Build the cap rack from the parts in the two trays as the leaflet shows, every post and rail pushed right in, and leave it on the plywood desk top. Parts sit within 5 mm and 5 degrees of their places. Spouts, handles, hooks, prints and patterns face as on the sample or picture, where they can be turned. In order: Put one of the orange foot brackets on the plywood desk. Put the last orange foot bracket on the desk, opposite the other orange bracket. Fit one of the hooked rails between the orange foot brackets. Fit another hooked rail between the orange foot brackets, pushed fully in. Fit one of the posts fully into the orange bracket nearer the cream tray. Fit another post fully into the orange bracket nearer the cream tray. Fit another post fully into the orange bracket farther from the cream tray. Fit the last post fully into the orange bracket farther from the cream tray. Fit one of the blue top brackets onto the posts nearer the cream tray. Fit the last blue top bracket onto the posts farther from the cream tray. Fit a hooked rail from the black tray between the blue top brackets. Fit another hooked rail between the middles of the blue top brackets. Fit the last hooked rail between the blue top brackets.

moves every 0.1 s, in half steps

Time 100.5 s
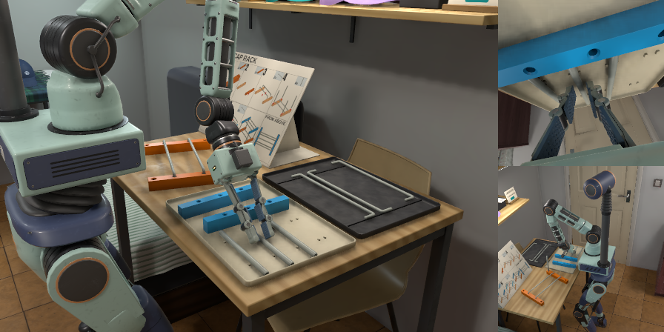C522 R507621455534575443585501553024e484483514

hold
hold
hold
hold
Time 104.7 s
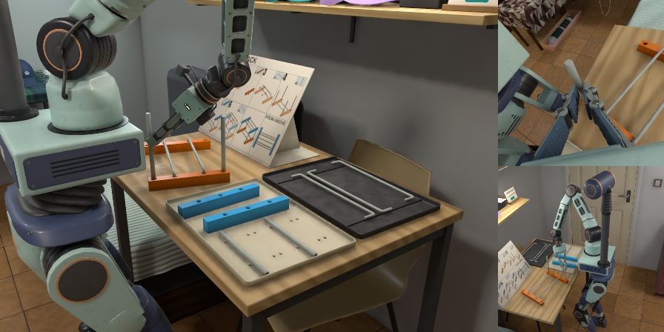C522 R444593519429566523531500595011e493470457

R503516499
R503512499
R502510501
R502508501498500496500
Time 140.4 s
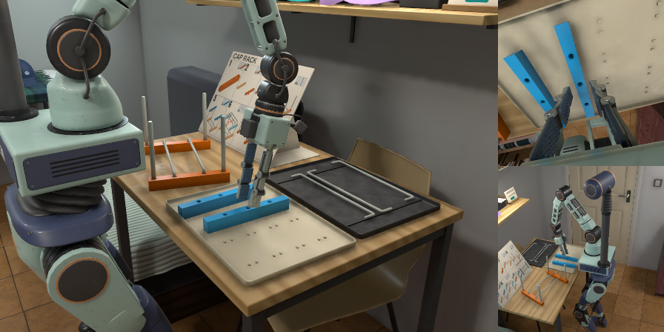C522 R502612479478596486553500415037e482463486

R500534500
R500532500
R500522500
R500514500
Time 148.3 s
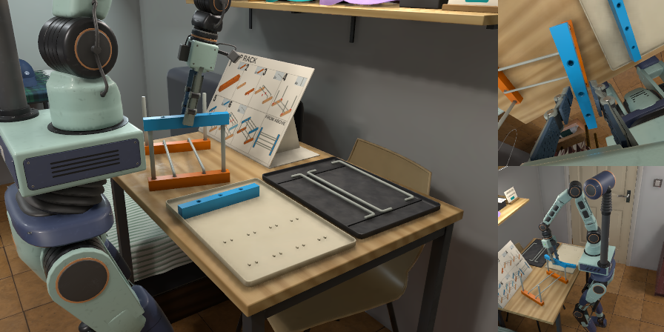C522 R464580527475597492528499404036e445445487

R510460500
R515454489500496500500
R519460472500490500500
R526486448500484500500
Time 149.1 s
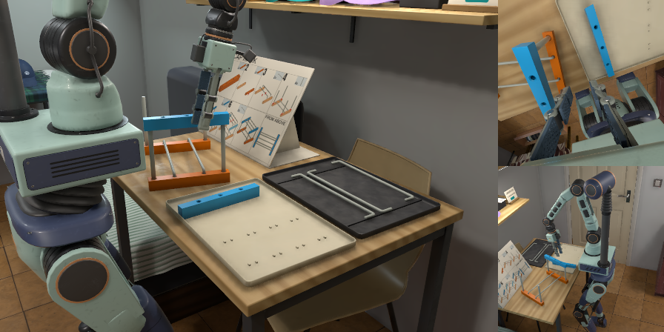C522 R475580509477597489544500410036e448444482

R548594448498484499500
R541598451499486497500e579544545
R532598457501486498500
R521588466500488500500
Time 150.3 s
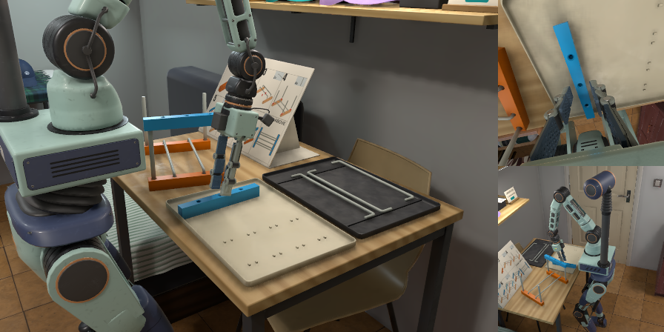C522 R486613495478596485557500418036e475462495

R502530501
R500524500
R500516500
hold
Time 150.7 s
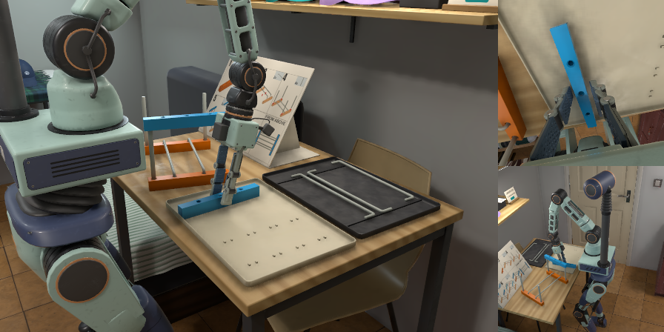C522 R486619495478596485557500418036e479466498

hold
hold
R500500500500500500464
hold
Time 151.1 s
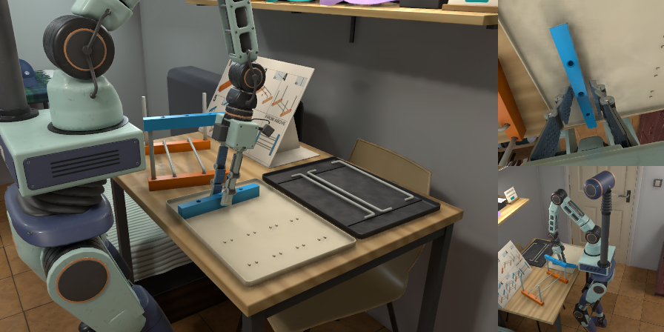C522 R486619495478596485557500418032e479466497

hold
hold
hold
hold
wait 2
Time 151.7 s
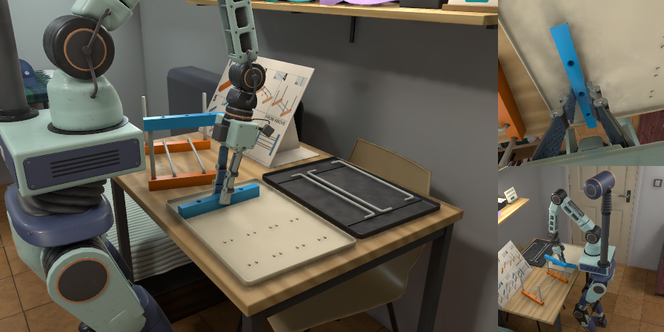C522 R486619495478596485557500418021e479466498

R500486500
R500470500
R499456502
R499446502
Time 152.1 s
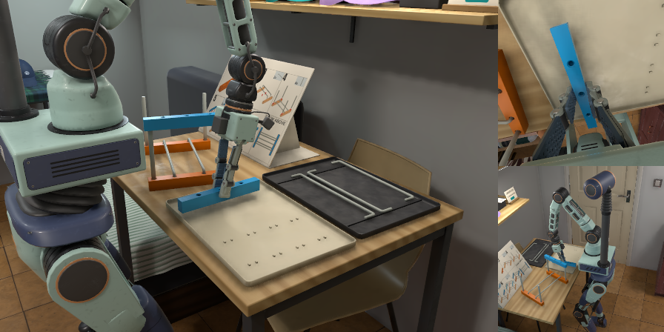C522 R486613495479597485557500418021e475462495

R497432505500502500500
R495422511500504500500
R491410523499506502500
R486404534499508502500
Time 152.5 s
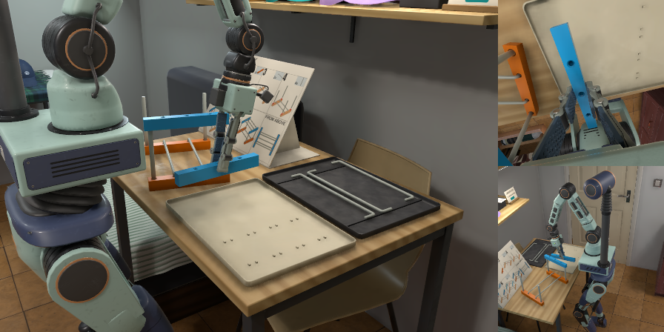C522 R485596498479597486555500416021e462451489

R481404548500508500500
R477406562500508500500
R471416573499508502500
R467424582501508503500
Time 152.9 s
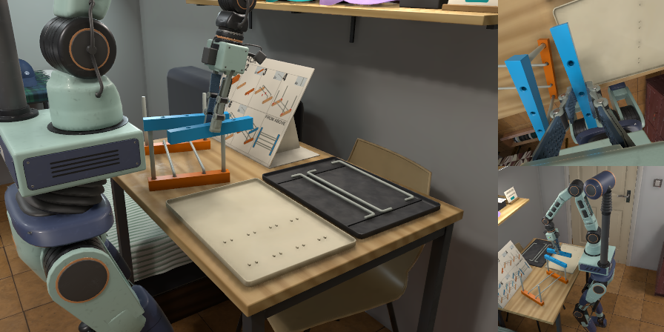C522 R480577510479597486550499413021e447444483

R463432591501506503500
R461440595501506503500
R460446599500506500500
R460452599500506500500
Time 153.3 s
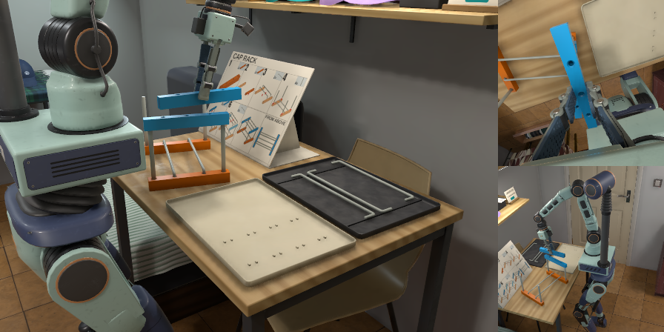C522 R472563530478597487546499411021e442443484

R459456601502506501500
R459460605
R458464607502504501500
R456470608502506501500
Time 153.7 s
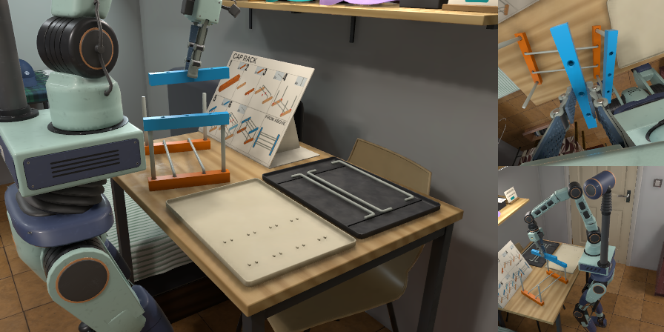C522 R463554552477597488543499410021e442445491

R455476610502506501500
R456484608502506501500
R458494607502508501500
R459504605502508501500
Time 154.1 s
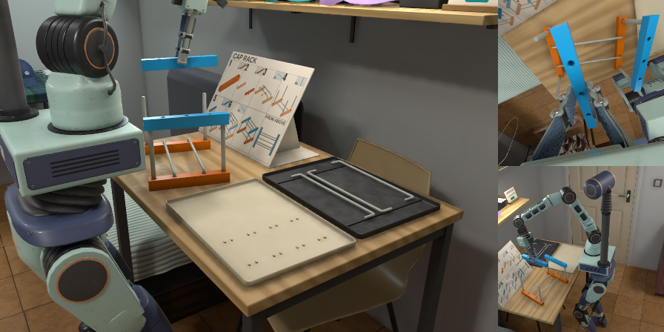C522 R454551575476596489538498408021e444452505

R461522602503508499500
R463540596503508499500
R469560576503510499500
R476574559502510501500
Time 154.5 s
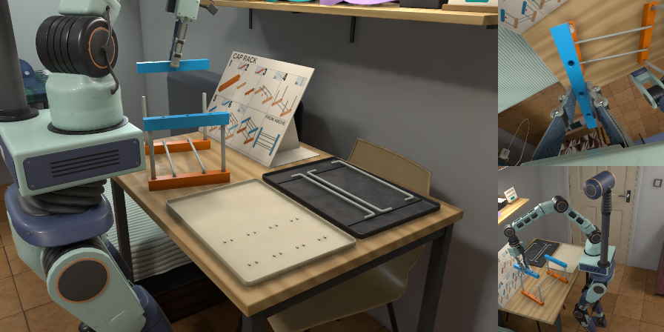C522 R445559595476597490532498405021e445462520

R487574540502510501500
R493564524503508499500
R498538510
hold
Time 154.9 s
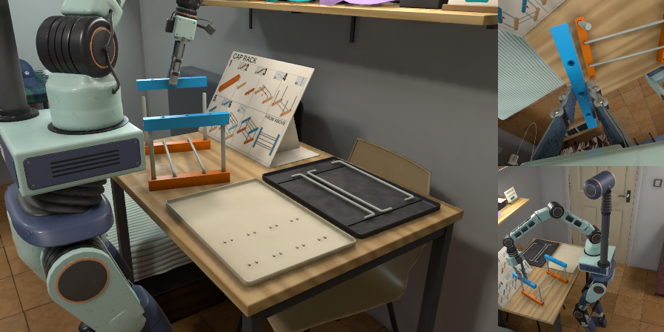C522 R443571601475597492527499404021e445469527

R501500498500500500500
hold
R501500498
R504502491
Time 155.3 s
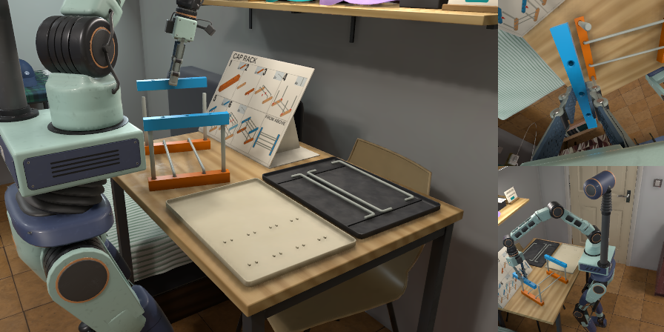C522 R443572601475597492527499404021e445469527

R506504480
R508504471
R508504467
R509504470
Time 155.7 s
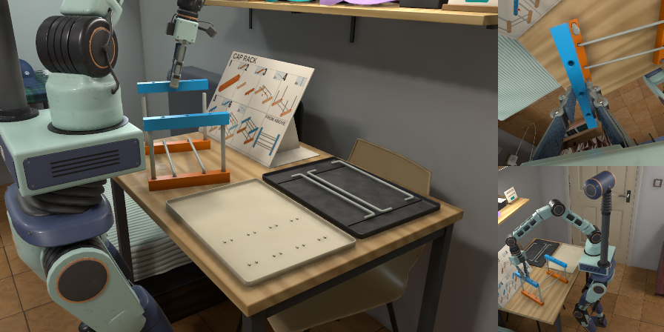C522 R445573596475597492527499404021e446465524

R507504476
R505508486
R502510494
R500514500
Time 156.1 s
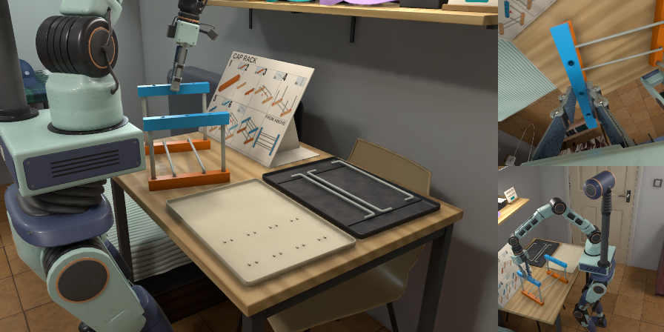C522 R446574592475597492527499404021e446464522

R500514500
R500514500
R500512500501502498500
hold
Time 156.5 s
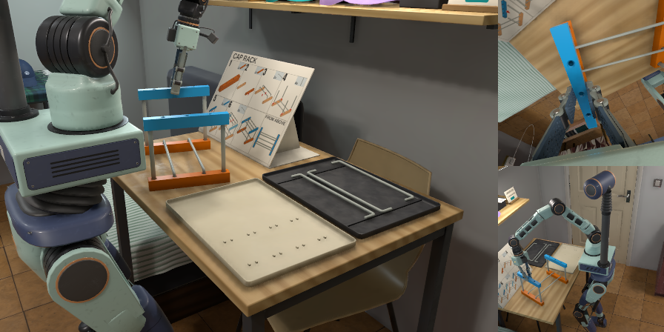C522 R446577592475597493527499404021e446465523

hold
hold
R500506500
R499512502
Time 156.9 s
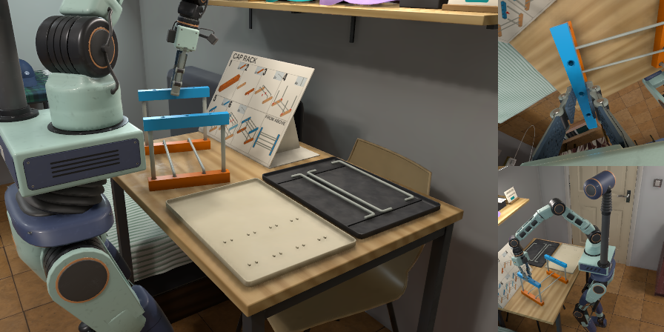C522 R446577592476597493526499404021e446465523

R498516503
R498518503
R498516503501498498500
R499514502
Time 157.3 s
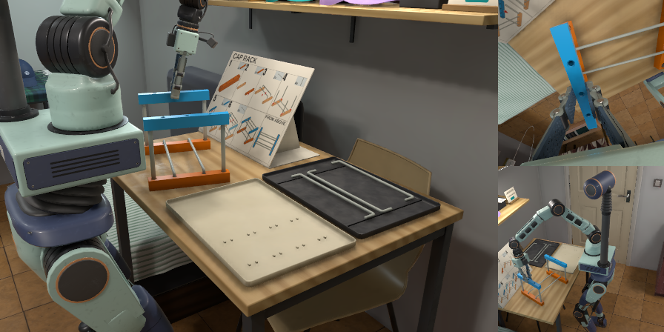C522 R445580593476597493527500404021e446466524

R499514502
hold
hold
R500508500
R500504500
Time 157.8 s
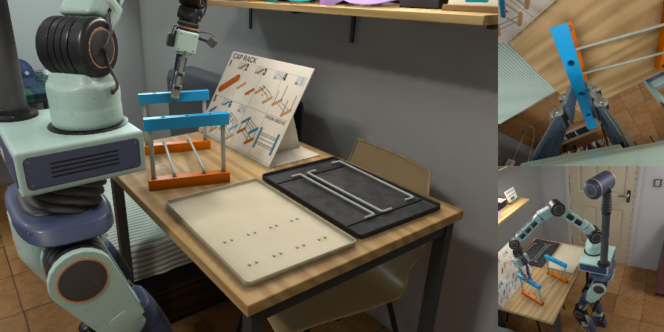C522 R445580593476597493527500404021e446466524

hold
hold
R500500500500500500500
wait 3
R500500500500500500512
hold
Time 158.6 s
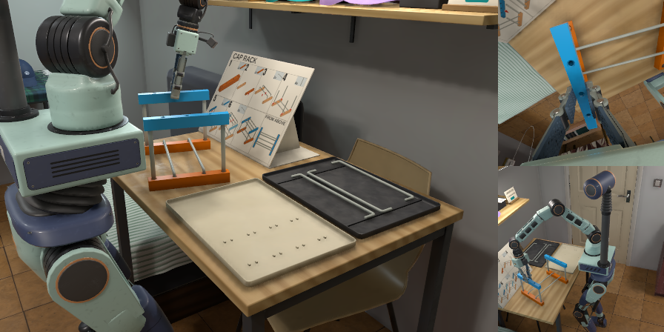C522 R445580593476597493527500404023e446466524

hold
hold
R502494501
R506478502
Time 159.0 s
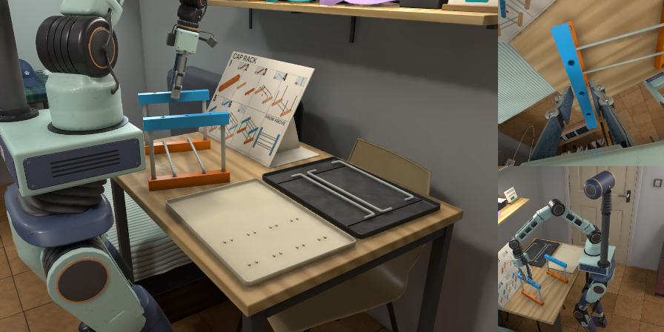C522 R445579593476597493527500404033e446466524

R510462502
R512454504
R510460502
R504480501
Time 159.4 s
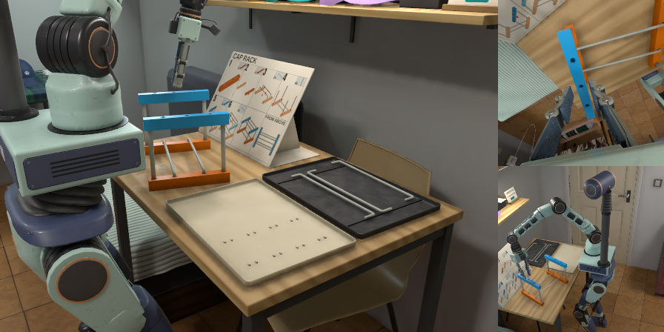C522 R448570594476597493527500404033e446464521

hold
hold
hold
R521504483503488499482
R547508464507476497500
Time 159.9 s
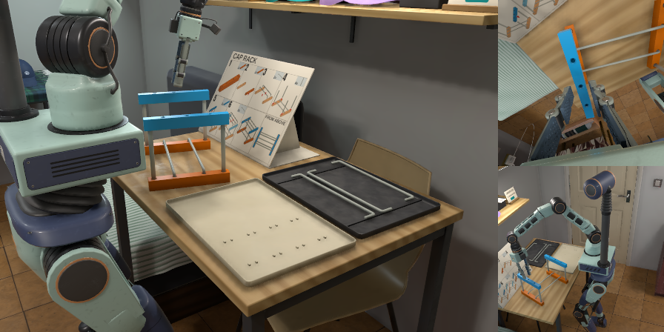C522 R449571592476597493530500405032e447463521

R570510449511468495500
R584514439512460494500
R591516432512456494500
R595520430509456494500
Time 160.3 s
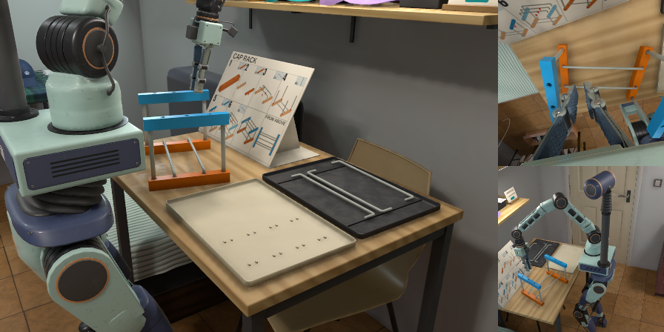C522 R466573580482598495555507417015e453459512

R596522428509458494500
R591522432509460494500
R590522431507460493500
R588524432505462493500
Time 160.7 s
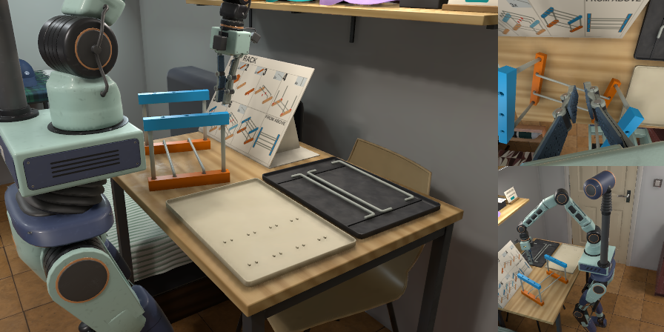C522 R486578565486599498578509438015e460457504

R591528432505464493500
R592530430506464492500
R596532428506462492500
R597532426505462493500
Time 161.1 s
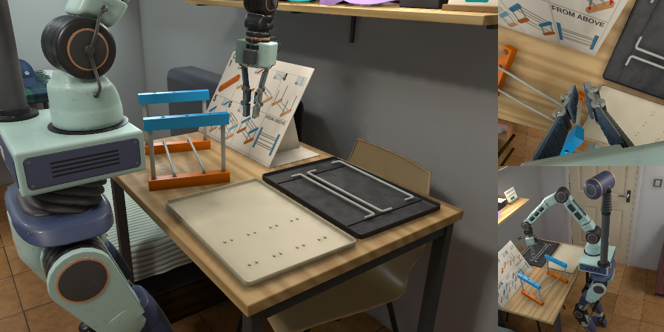C522 R506584550492600499592507463015e469458498

R595534430505464493500
R591534432503464492500
R590534433504464491500
R589536435504464491500
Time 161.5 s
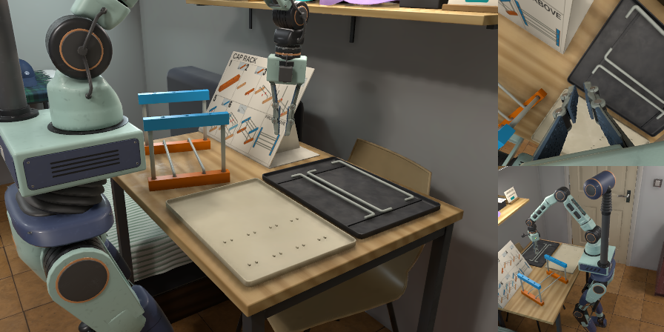C522 R526592535496600501599504489015e480463490

R586538433503462492500
R587538434501462491500
R590542433502460490500
R590544433502458490500
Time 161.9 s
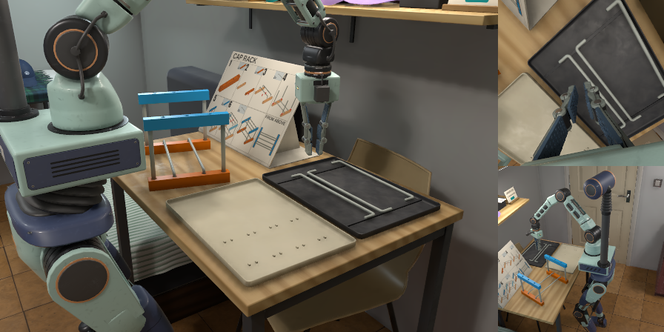C522 R545600521501600503598498518015e491470482

R588544432501458488500
R582542438500460490500
R571536447500464490500
R556528458500470493500
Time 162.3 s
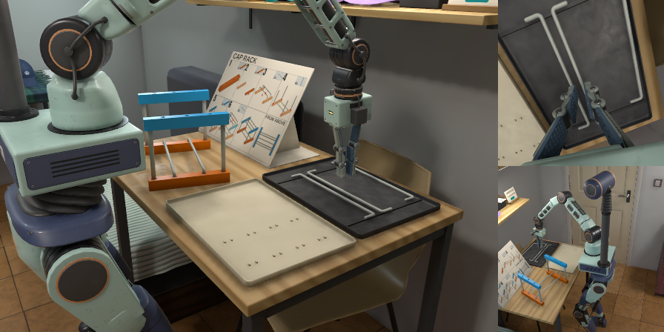C522 R563610508506600505588492546015e501481472

R530516477501484496500
R509506494499496497500
R500500500499500497500
hold
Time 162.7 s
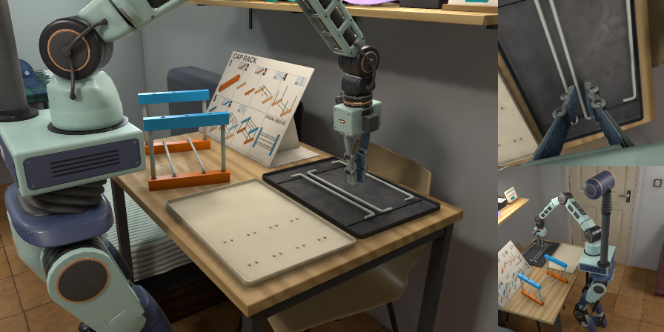C522 R567612505508599506584490553015e503484469

R500504500
R499526502
R497548501
R495542497
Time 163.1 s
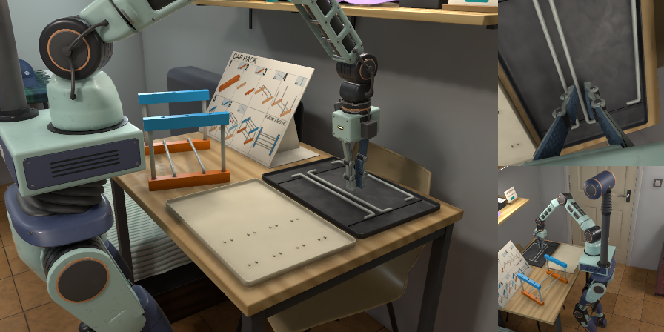C522 R567617505508599506585490552015e504487470

R493524495
R495516497
R498516499
R500510500
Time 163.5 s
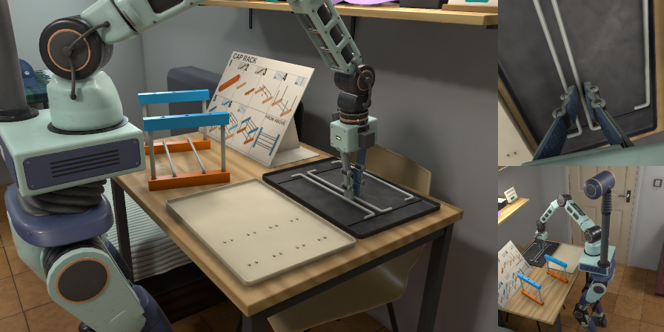C522 R566622504508599506585490552015e505489470

hold
hold
R500500500500500500485
hold
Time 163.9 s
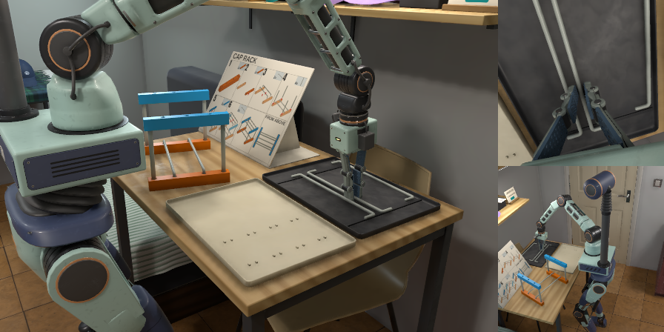C522 R566622504508599506585490552013e506489471

hold
hold
hold
hold
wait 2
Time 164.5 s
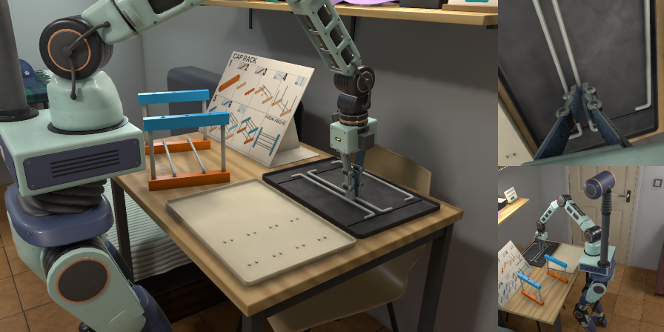C522 R566622504508599506585490552006e506489471

R500486500
R500470500
R502454501500498500500
R502444504499494497500
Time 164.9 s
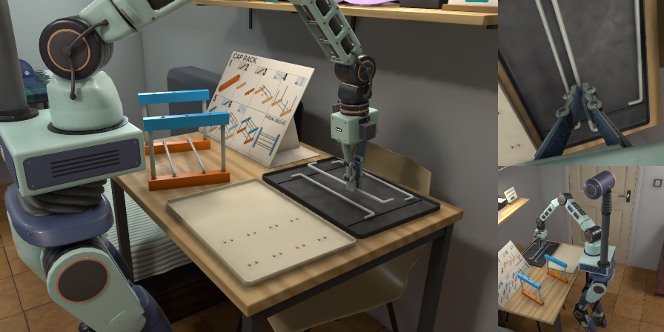C522 R566615504509599506584489553006e504485470

R504432512500484493500
R506420523499474487500
R508412535498462479500
R507406546497452473500
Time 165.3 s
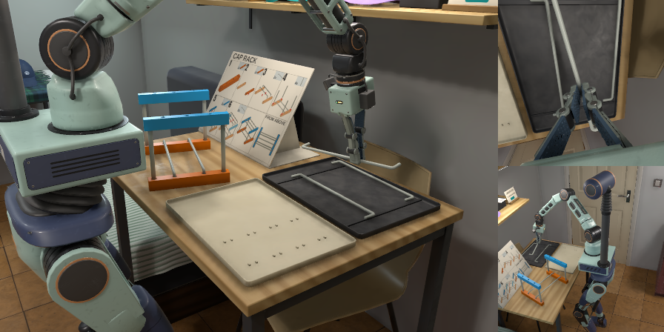C522 R568597510520598509568480571006e496474469

R498404552493448471500
R490402556492448470500
R477406562489450470500
R463408567487450469500
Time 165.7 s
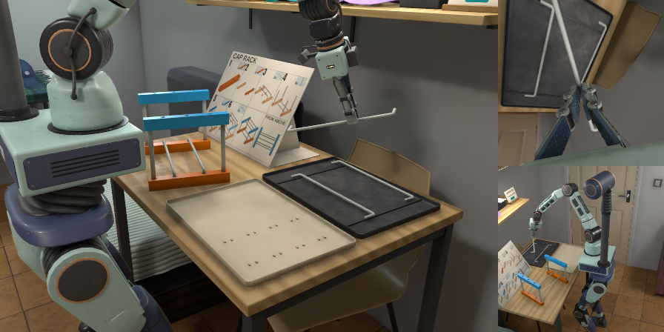C522 R564576523537592513530474592006e483461471

R452416569486454471500
R441418571484456470500
R433428568483460471500
R429436567484464474500
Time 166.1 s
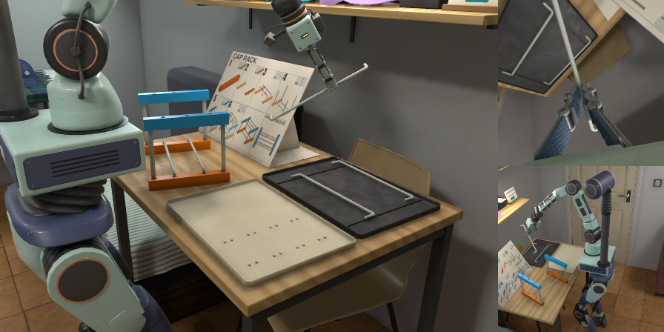C522 R551560538552583518494483598006e464449477

R423442568483468476500
R417448567481470475500
R412452568479470474500
R407456567479470474500
